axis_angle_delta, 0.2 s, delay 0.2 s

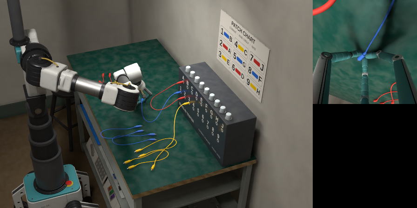R 550 18 9, 23 36 -91, -91 40 -8, 9, tips 0 -16 198, 4 5 196, -8 5 200. Base. Camera -79 -1931 1489, 28 76 -59, 94 -35 0

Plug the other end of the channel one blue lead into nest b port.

position: -0.2 -0.2 -1.4; rotation: -0.30 0.95 -0.11 1.2; gripper: 1.2; thumb: 0.0 1.8 -0.6; index: -1.8 -1.3 -0.8; middle: 2.4 -1.5 -1.3
base: 0.0 0.0 0.0
